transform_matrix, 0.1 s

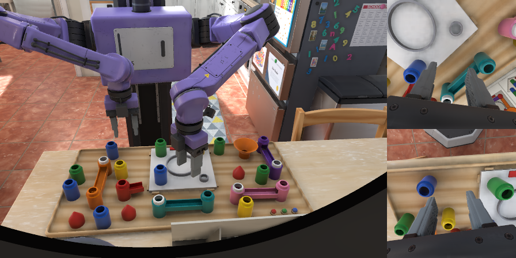R 344 -90 852, 0 1 -100, -1 100 1, 50. L 540 76 849, 0 0 -100, 88 48 0, 50. Base. Camera 1100 -37 1349, -81 18 -55, 20 98 2
right matrix: -1.000 -0.006 0.003 0.344 -0.006 1.000 0.006 -0.090 -0.003 0.006 -1.000 0.852; gripper: 0.050
left matrix: -0.476 0.879 0.000 0.540 0.879 0.476 0.002 0.076 0.002 0.001 -1.000 0.849; gripper: 0.050
base: 0.000 0.000 0.000

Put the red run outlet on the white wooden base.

right matrix: -1.000 -0.005 0.003 0.334 -0.005 1.000 -0.003 -0.137 -0.003 -0.003 -1.000 0.828
left matrix: -0.476 0.879 0.002 0.534 0.879 0.476 -0.002 0.012 -0.002 0.001 -1.000 0.845
